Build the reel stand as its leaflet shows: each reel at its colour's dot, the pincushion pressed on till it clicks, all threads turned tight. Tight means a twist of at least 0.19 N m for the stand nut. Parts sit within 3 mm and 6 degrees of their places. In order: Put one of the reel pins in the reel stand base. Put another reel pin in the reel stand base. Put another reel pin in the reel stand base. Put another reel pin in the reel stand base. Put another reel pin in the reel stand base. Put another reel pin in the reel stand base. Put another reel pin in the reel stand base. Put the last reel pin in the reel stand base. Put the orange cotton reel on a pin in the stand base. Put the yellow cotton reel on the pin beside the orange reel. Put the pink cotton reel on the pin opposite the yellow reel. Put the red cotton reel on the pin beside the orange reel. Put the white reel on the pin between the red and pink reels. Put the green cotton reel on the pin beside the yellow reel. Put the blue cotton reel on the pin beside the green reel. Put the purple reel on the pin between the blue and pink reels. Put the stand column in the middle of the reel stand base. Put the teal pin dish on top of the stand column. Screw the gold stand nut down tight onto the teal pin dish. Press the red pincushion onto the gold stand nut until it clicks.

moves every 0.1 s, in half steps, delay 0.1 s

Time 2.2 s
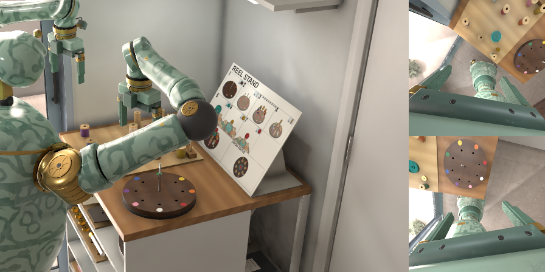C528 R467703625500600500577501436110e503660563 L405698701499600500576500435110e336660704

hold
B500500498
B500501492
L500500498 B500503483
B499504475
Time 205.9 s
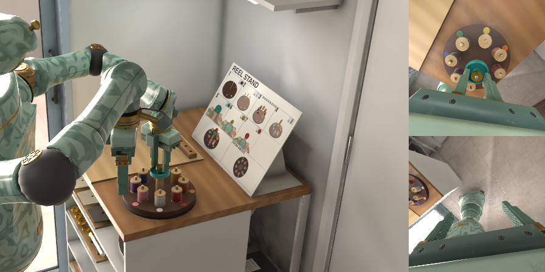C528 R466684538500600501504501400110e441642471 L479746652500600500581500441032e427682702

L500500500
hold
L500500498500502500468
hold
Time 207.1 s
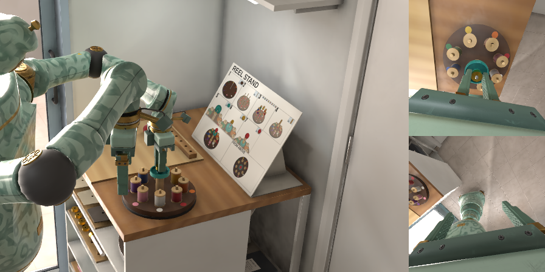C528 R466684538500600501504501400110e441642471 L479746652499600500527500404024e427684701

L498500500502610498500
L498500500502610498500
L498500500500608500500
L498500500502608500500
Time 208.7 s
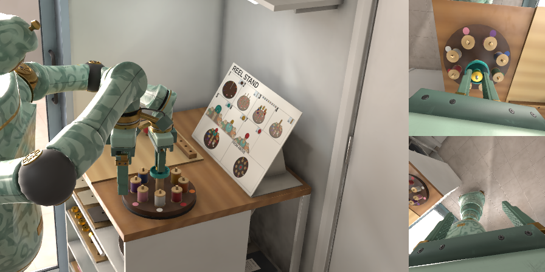C528 R466684538500600501504501400110e441642471 L479746652499600500481500598024e426696700

L498502500500608498500
L498502498500608500500
L498502498500610500500
L498502498500610500500e497524492
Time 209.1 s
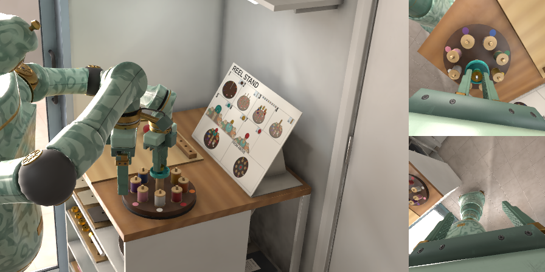C528 R466684538500600501504501400110e441642471 L479746652500600500557500582024e425699699

L498502498500586500500
L498502498500542500500
hold
L498502498500502500500
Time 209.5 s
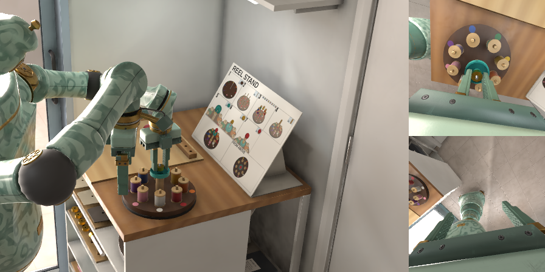C528 R466684538500600501504501400110e441642471 L479746652500600500589500545024e425702698

hold
hold
L500500500
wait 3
L498500500500500500510
L498500500500500500509
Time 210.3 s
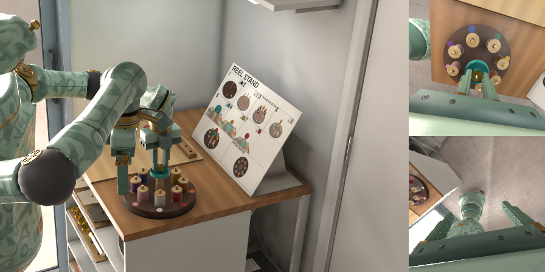C528 R466684538500600501504501400110e441642471 L479746652499600500589500545024e425702698

hold
L500498500
L500498498500482500500
L500500498500440500500
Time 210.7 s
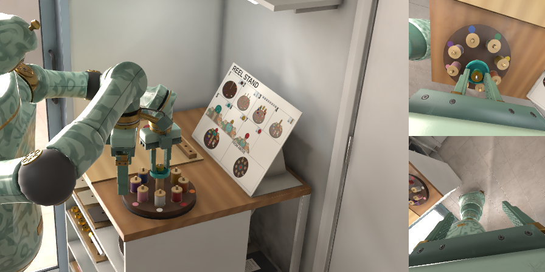C528 R466684538500600501504501400110e441642471 L479746652499600500589500546033e425702698

L498500498500406500500
L498500500500392500500
L500498500500390500500
L500498500500390500500
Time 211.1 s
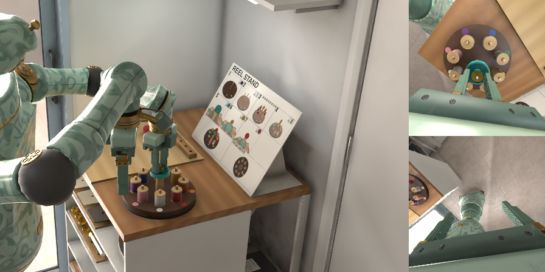C528 R466684538500600501504501400110e441642471 L479747652499600500541500591033e425699699

L500500500500390500500
L500500500500390500500
L500498500500392500500
L498498500500392500500
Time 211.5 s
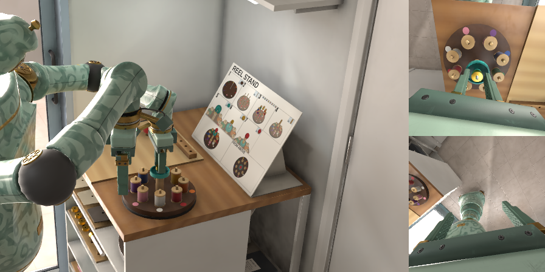C528 R466684538500600501504501400110e441642471 L479747652500600500463500593033e426696700

L498498500500390500500
L500498500500390500500
L500500500498392500500
L500500500498392500500
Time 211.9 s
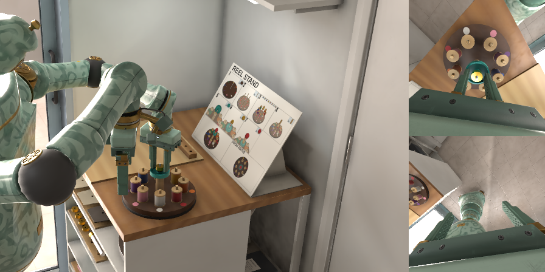C528 R466684538500600501504501400110e441642471 L479747652500600500404500528033e426692701

L498498500500390500500
L500498500500392500500
L500498500500390500500
L498500500500392500500
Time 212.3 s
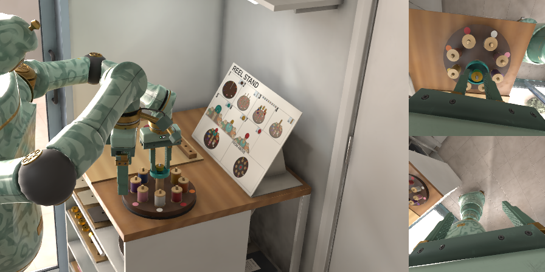C528 R466684538500600501504501400110e441642471 L479747652500600500409500459033e426689701

L498498498498392500500
L500498500498390500500
L500498500498390500500
L498500500500390502500
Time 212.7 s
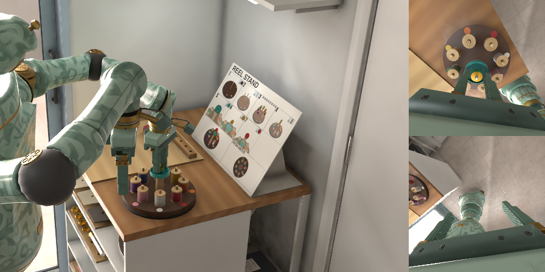C528 R466684538500600501504501400110e441642471 L479747652500600500466500406033e427687701

L500498500500390500500
L500498500500390500500
L498500500498392500500
L498500500498392500500
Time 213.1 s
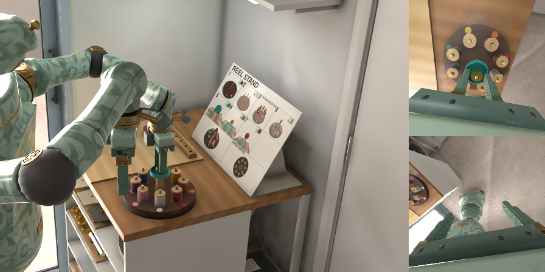C528 R466684538500600501504501400110e441642471 L479747652500600500545500411033e427684701

L500498500500408500500
L500498500500448500500
hold
hold
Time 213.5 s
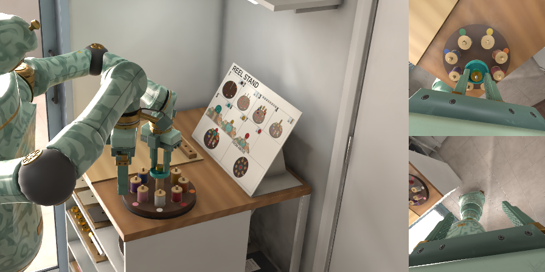C528 R466684538500600501504501400110e441642471 L479747652500600500584500446033e427682701

hold
hold
L500500500500500500467
hold
hold
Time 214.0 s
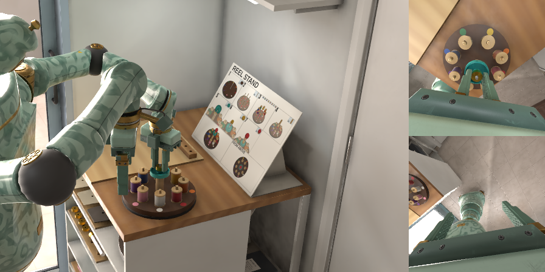C528 R466684538500600501504501400110e441642471 L479747652500600500584500446024e427682701

hold
L500500500500518500500
L500500500500558500500
L500500498500592500500
L500500498500606500500
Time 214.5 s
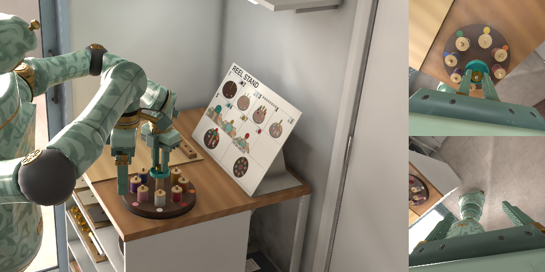C528 R466684538500600501504501400110e441642471 L479747652499600500572500431024e427683701

L498500498500610500500
L498500500500608498500
L498500500500608498500
L498500500500610500500
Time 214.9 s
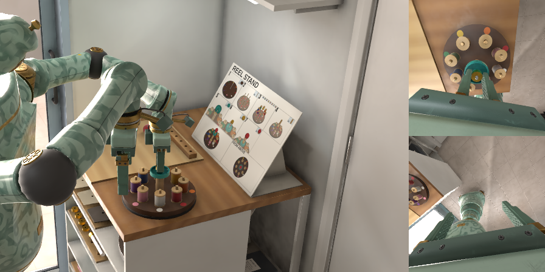C528 R466684538500600501504501400110e441642471 L479747652500600500502500400024e427686701

L498500500502610500500
L498500500502610500500
L498500500502608500500
L498500500502608500500
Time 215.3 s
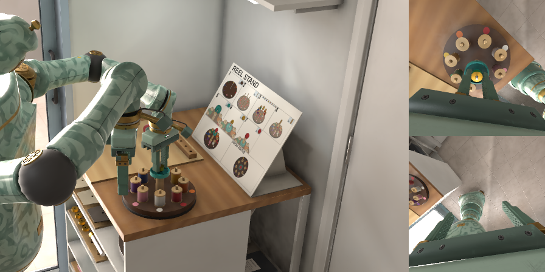C528 R466684538500600501504501400110e441642471 L479747652500600500429500430024e426688701

L498500500500610500500
L498500500500610500500
L498500500500608500500
L498500500500610498500
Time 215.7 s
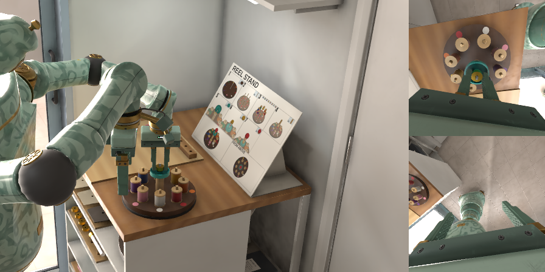C528 R466684538500600501504501400110e441642471 L479747652499600500400499502023e426691701

L500500500500610498500
L500500500502608498500
L498500500502610498500
L498500500500610500500
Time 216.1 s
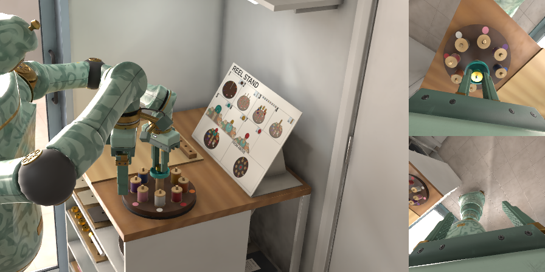C528 R466684538500600501504501400110e441642471 L479747652500600500432500573023e426694700

L498500500500610500500
L498500498500610500500
L498502498500610500500
L498502498500610500500
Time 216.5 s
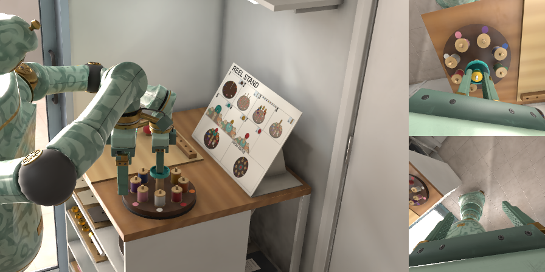C528 R466684538500600501504501400110e441642471 L479747652500600500516500599023e425698700

L498502498500610500500
L498502498500610500500
L498502498500592500500e497522492
L498502498500552500500
